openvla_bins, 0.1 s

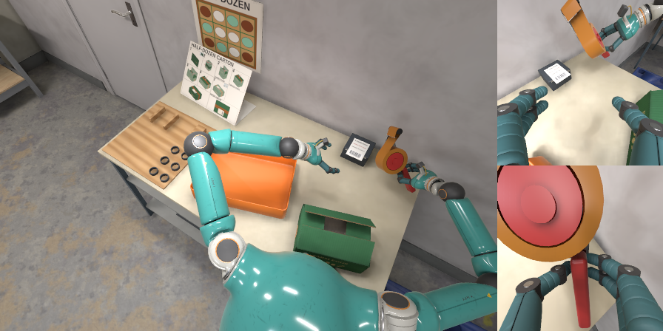R 640 23 1149, -15 -29 94, 85 -53 -3, 16, tips 0 -17 145, 12 15 147, -12 16 146. L 321 -29 1083, 79 13 59, 21 85 -48, 95, tips 0 57 145, 12 -56 146, -12 -56 146. Base. Camera 1117, -1 -56 -83

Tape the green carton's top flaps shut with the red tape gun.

130 128 128 132 138 112 2 128 128 128 128 128 128 128 128 128 128 128 128 128 128 128 193 128 128 128 128 128 128 128 128 128 128 128 128
